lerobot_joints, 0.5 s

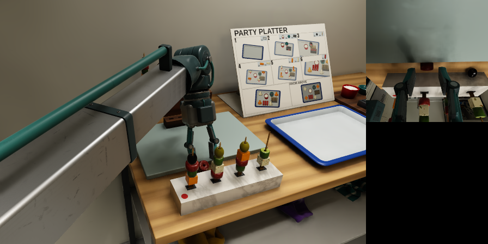R joints 47 93 177 176 -17 -108 -51, 513 -596 42, -38 0 -92, 0 -100 0, 43. Torso joints 579. Base. Camera 70 -347 442, 79 -34 -52, -38 -92 3
{"j1.pos": 47.3, "j2.pos": 93.0, "j3.pos": 176.6, "j4.pos": 176.0, "j5.pos": -17.2, "j6.pos": -108.1, "j7.pos": -50.8, "grip.pos": 45, "t1.pos": 578.7, "forward.pos": 0.0, "left.pos": 0.0, "turn_left.pos": 0.0}

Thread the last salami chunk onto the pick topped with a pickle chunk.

{"j1.pos": 47.6, "j2.pos": 92.0, "j3.pos": 174.2, "j4.pos": 173.6, "j5.pos": -17.3, "j6.pos": -106.9, "j7.pos": -51.1, "grip.pos": 22, "t1.pos": 578.7, "forward.pos": -0.2, "left.pos": 0.0, "turn_left.pos": 0.0}
